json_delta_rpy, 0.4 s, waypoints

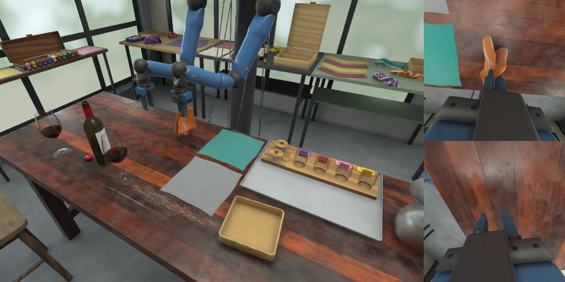R 517 -232 112, 0 0 -100, 100 9 0, 34. L 500 14 136, 0 0 -100, 2 -100 0, 6. Base. Camera 1246 762 724, -64 -49 -59, -60 80 -1

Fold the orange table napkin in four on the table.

{"left": {"position": {"x": 16.2, "y": 7.9, "z": 6.9}, "rotation": {"roll": 0.0, "pitch": 0.3, "yaw": -0.1}, "grip": 0.00}, "base": {"forward": 0.0, "left": -0.4, "turn_left": 0.0}}
